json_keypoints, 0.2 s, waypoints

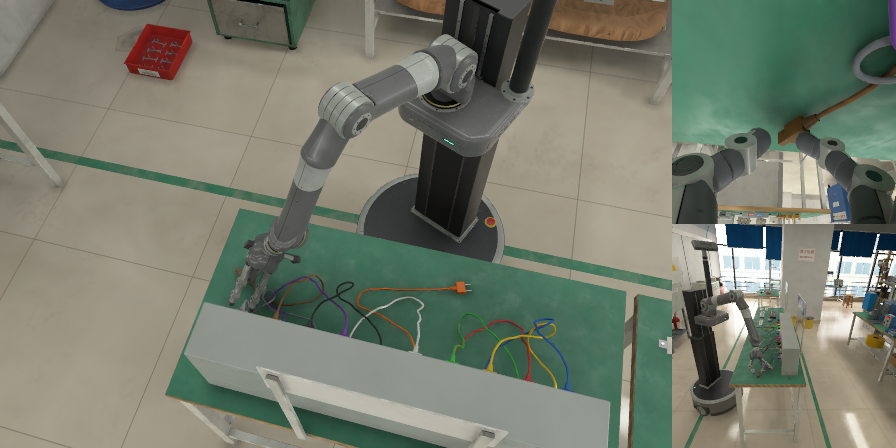R 706 -212 824, 31 -45 -84, 84 55 2, 24, tips 0 -25 176, 30 125 157, 0 22 177, -30 124 157. Base. Camera 1091 554 2471, -35 -35 -87, -64 77 -5
{"arm": {"points": [669.5, -158.8, 924.8, 688.1, -224.3, 823.6, 724.7, -200.5, 824.4], "thumb": [0.0, -25.1, 175.9], "index": [30.3, 124.8, 156.7], "middle": [0.0, 21.8, 177.4], "ring": [-30.3, 124.5, 156.9]}, "base": [0.0, 0.0, 0.000]}

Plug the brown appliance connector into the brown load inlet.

{"arm": {"points": [680.5, -155.4, 916.5, 697.8, -222.1, 815.7, 735.6, -197.6, 816.1], "thumb": [0.0, -26.3, 176.0], "index": [30.3, 125.8, 154.7], "middle": [0.0, 22.5, 177.8], "ring": [-30.3, 124.6, 156.8]}}
